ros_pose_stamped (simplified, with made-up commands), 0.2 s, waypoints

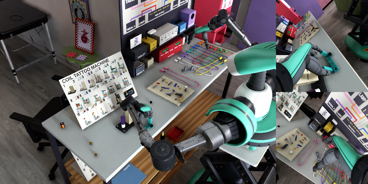R 470 -262 1198, 0 0 -100, 99 17 0, 96, tips 15 -12 123, 21 106 124, 4 106 125, -13 107 122, -28 104 102. L 449 250 953, -1 -1 -100, 3 100 -1, 54, tips 15 1 125, 15 -94 126, 7 -44 66, -10 -40 59, -21 -40 53. Base. Camera -147 971 1950, 51 -57 -65, -75 -67 0
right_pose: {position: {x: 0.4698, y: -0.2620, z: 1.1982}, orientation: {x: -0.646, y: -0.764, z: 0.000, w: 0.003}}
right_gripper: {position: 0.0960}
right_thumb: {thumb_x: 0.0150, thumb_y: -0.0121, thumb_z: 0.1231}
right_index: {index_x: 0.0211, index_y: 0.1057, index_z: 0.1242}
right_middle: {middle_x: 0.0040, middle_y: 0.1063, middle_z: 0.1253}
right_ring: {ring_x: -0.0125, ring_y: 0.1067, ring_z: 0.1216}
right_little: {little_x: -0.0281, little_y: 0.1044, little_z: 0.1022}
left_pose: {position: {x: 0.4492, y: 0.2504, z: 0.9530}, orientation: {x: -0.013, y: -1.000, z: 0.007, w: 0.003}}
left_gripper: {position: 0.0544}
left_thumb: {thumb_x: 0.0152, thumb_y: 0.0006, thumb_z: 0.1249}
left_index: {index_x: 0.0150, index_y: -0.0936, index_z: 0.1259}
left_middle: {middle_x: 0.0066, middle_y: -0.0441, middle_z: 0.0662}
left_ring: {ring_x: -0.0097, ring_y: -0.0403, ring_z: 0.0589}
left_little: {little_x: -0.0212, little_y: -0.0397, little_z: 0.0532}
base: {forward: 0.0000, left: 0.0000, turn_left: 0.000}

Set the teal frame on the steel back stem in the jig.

right_pose: {position: {x: 0.4697, y: -0.2621, z: 1.1982}, orientation: {x: -0.646, y: -0.764, z: 0.000, w: 0.003}}
right_thumb: {thumb_x: 0.0149, thumb_y: -0.0120, thumb_z: 0.1231}
left_pose: {position: {x: 0.4489, y: 0.2500, z: 0.9660}, orientation: {x: -0.013, y: -1.000, z: 0.006, w: 0.003}}
left_gripper: {position: 0.0398}
left_thumb: {thumb_x: 0.0159, thumb_y: -0.0182, thumb_z: 0.1260}
left_index: {index_x: 0.0160, index_y: -0.0723, index_z: 0.1268}
left_middle: {middle_x: 0.0066, middle_y: -0.0441, middle_z: 0.0642}
left_ring: {ring_x: -0.0097, ring_y: -0.0413, ring_z: 0.0574}
left_little: {little_x: -0.0212, little_y: -0.0407, little_z: 0.0517}
base: {forward: 0.0000, left: 0.0002, turn_left: 0.000}
